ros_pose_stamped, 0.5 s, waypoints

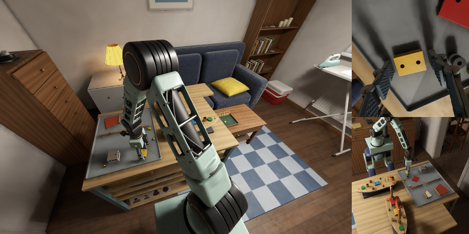R 415 206 850, 1 1 -100, 97 -25 0, 65. Base. Head -16 45. Camera -2 113 1533, 68 -19 -71, -27 -96 0
pose: {position: {x: 0.4150, y: 0.2059, z: 0.8499}, orientation: {x: -0.791, y: -0.612, z: -0.004, w: 0.001}}
gripper: {position: 0.0648}
base: {forward: 0.0000, left: 0.0000, turn_left: 0.000}
head: {pan: -0.277, tilt: 0.785}

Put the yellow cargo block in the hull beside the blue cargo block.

pose: {position: {x: 0.4152, y: 0.2059, z: 0.8492}, orientation: {x: -0.791, y: -0.612, z: -0.005, w: 0.001}}
gripper: {position: 0.0181}
base: {forward: -0.0001, left: 0.0000, turn_left: 0.000}
